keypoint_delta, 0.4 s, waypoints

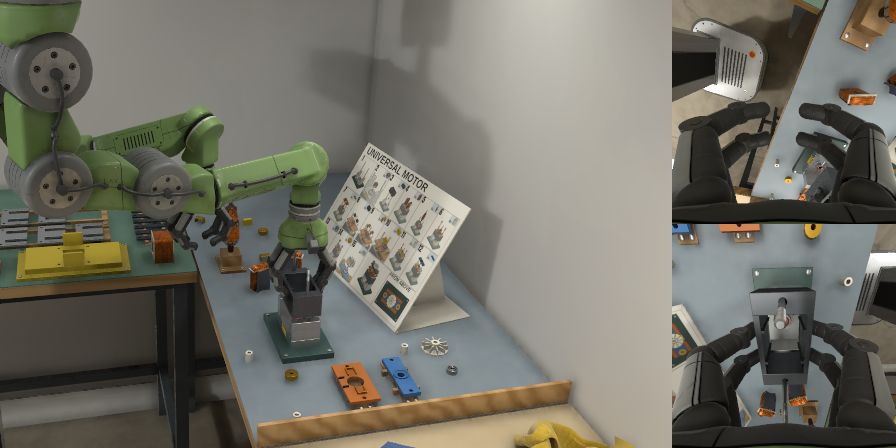R -19 780 1406, 0 100 -1, -96 0 -30, 51, tips 18 -33 146, 18 33 146, -18 34 146, -18 -33 146. L -233 763 1523, 0 100 0, 82 0 58, 28, tips 18 22 130, 18 -22 131, -18 -22 131, -18 22 131. Base. Camera 1703, 3 42 91, 100 -7 0

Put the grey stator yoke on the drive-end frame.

R499513499488500496513500504t500506498i500491498m500491498r500509498 L499500500497499497504499502t500500500i500500500m500500500r500500500 B500500500
